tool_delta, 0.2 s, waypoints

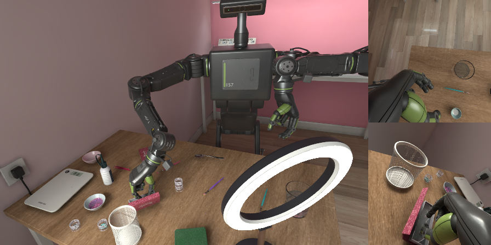R -196 589 603, 0 100 1, -93 0 -36, 11, tips 15 28 124, 16 65 125, 7 43 74, -10 41 66, -21 39 60. L 293 395 669, -56 77 -32, -78 -62 -13, 47, tips 15 -16 124, 24 -77 125, 6 -78 125, -10 -40 66, -21 -39 59. Base. Camera 621, -4 45 89, 100 8 0

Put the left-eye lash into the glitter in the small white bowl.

R497497495500500508499t500500500i499500500m500500500r500500500l500500500 L500500500500500500501t500500500i500499500m500500500r500500500l500500500 B500500500
